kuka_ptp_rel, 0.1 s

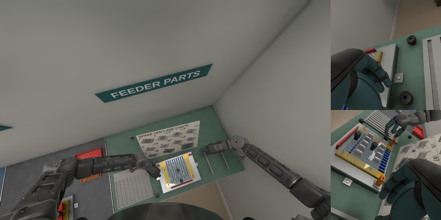R joints -12 62 -35 99 93 -52 -101, 243 -311 138, 1 -1 -100, -21 98 -1, 28, tips 15 25 124, 24 68 125, 7 69 125, -10 40 66. L joints 23 37 -98 94 68 -39 -81, 107 82 57, 0 0 -100, 68 74 1, 36, tips 15 -21 125, 24 -72 126, 6 -72 125, -10 -40 66. Torso joints 734. Base. Head 0 69. Camera 216 0 992, 36 0 -93, 0 -100 0

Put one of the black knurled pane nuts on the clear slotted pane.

R: PTP_REL {A1 1.31, A2 -0.74, A3 -0.69, A4 -0.44, A5 -0.83, A6 -2.07, A7 -1.17}
R: GRIP(27.8)
